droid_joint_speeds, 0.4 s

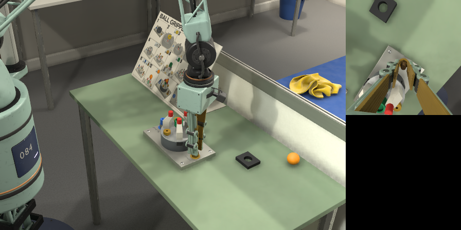R joints -19 45 124 1 11 31, 619 206 819, 0 0 -100, -23 -97 0, 23. Torso joints 157. Base. Camera 865 -923 1693, -23 80 -55, 96 28 1

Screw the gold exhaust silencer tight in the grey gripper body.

[0.00, 0.00, 0.01, 0.01, -0.03, -1.57, 0.87, 0.000, 0.000, 0.000, 0.000]
